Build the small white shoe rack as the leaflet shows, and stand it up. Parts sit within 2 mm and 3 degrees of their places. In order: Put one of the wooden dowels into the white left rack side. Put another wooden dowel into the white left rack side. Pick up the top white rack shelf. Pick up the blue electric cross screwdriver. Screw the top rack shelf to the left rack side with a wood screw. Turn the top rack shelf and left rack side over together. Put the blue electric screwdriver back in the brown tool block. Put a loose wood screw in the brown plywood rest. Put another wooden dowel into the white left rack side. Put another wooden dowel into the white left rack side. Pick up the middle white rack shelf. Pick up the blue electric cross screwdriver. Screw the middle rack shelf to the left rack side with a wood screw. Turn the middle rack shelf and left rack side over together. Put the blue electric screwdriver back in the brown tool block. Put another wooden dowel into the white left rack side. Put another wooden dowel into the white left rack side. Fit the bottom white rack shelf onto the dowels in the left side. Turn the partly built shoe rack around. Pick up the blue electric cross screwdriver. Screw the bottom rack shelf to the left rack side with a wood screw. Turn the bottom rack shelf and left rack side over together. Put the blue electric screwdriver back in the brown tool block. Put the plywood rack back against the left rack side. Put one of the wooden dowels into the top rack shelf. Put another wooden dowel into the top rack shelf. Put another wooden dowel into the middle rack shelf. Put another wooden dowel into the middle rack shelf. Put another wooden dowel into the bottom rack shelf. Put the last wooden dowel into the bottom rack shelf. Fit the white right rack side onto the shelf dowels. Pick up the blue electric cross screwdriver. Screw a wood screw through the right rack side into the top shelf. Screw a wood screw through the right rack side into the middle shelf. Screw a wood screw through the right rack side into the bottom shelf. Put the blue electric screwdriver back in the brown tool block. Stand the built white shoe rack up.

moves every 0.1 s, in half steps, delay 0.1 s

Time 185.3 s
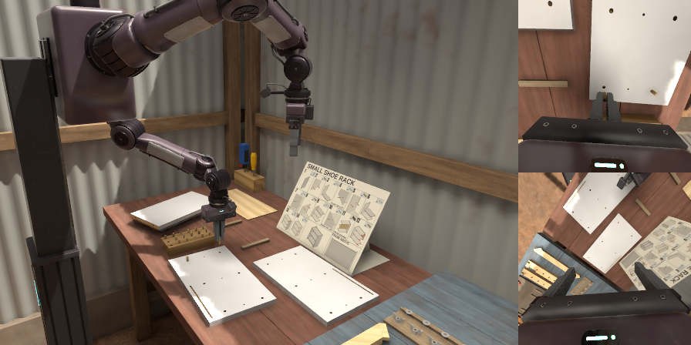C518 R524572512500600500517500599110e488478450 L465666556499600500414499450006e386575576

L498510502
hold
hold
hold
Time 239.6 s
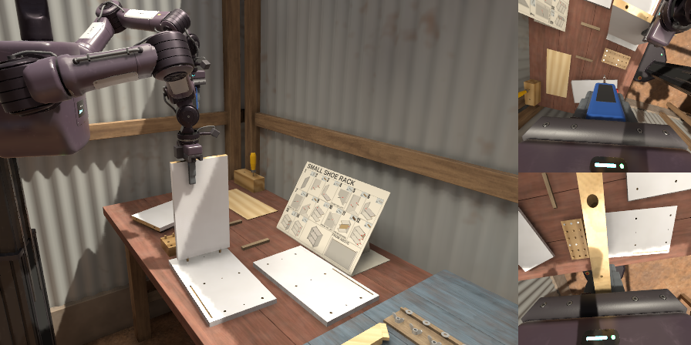C518 R444608545500600500550500413016e448509476 L438557596500600500430500429042e367479620

R504506501
R515510506
R504516501
R480520487
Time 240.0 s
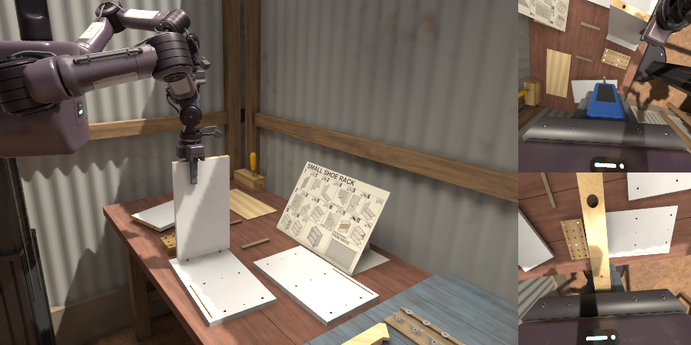C518 R446608546499600499550500413016e447510478 L438557596500600500430500429042e367479620

R482522486
R512522502
R513524504
R484526488
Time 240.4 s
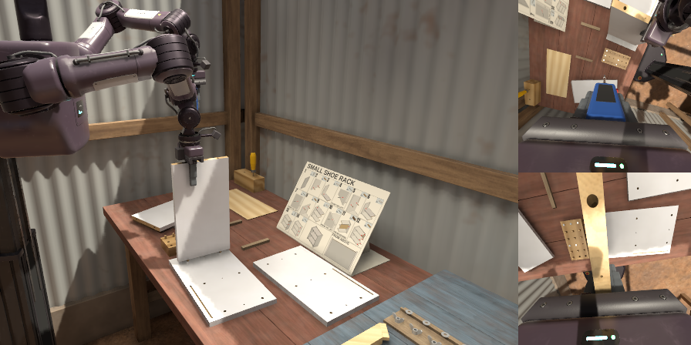C518 R445610546499600500550500413016e448511478 L438557596500600500430500429042e368479620

R484526488
R512526502
R510526503
R484528488
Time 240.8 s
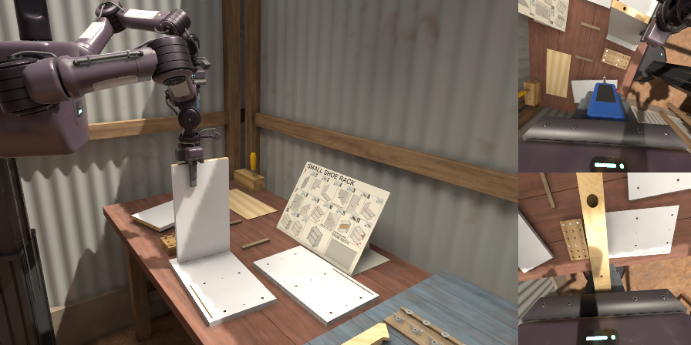C518 R445610546499600500550500413016e448512478 L438557596500600500430500429042e368479620

R484528488
R510526503
R510528503
R484528488
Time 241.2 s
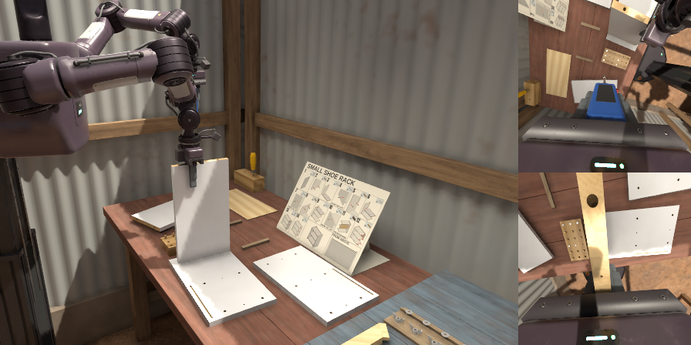C518 R445611546500600500549500413016e448512478 L437557596500600500430501429042e368479620

R484528488
R510528503
R510528503
R484528488
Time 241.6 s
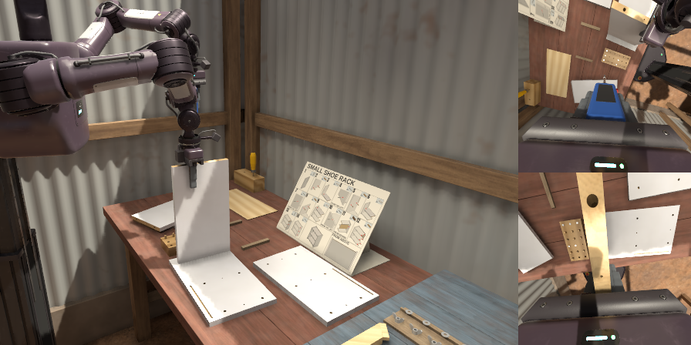C518 R445611546500600500549500413016e448513478 L438557596500600500430500429042e368479620

R484528486
R508528501
hold
R486530488
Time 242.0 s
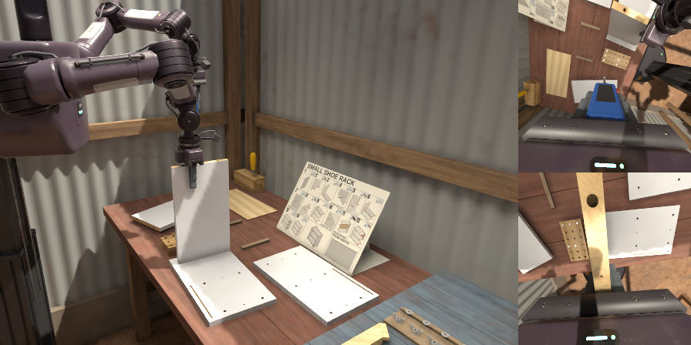C518 R445612546500600500549500413015e448513477 L438557596500600500430500429042e368479620

hold
R506532499
R506532499
R484530486
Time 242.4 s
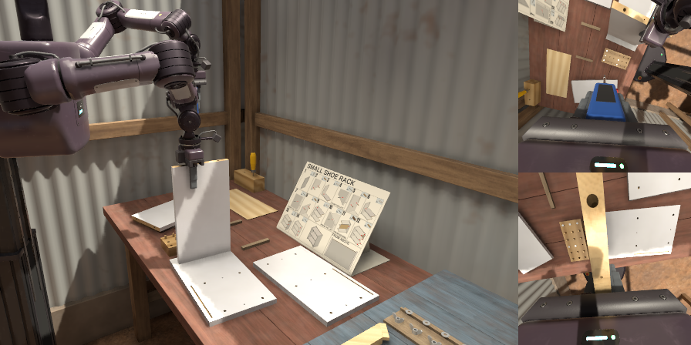C518 R445612546500600500549500413016e448514478 L438557596500600500430500429042e368479620

hold
R504532499
R506532499
R482530484
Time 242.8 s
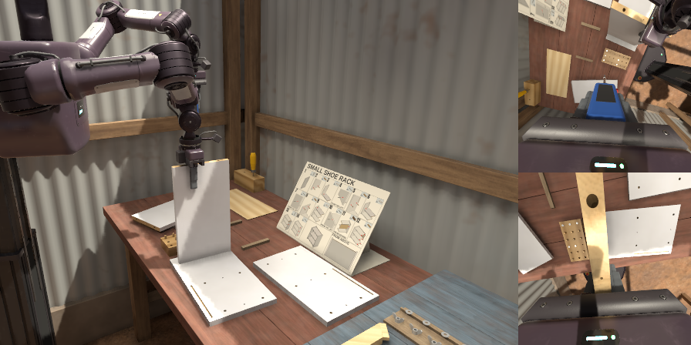C518 R445612546499600500549500413016e448515478 L438557596500600500430500429042e368479620

R477528481
R488530489
R499534494
R495532493
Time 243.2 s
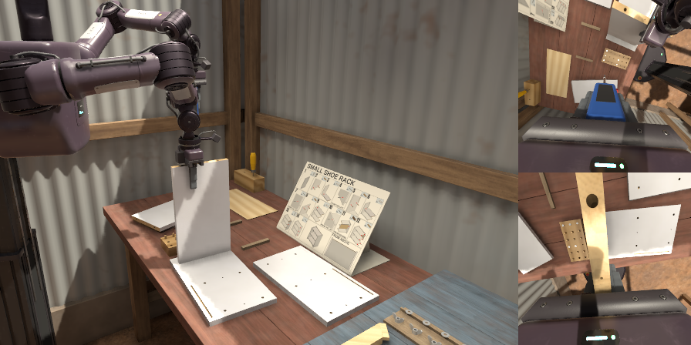C518 R445612546500600500549500413015e449515477 L438557596500600500430500429042e367479620

R493530491502498498500
hold
hold
R494514487
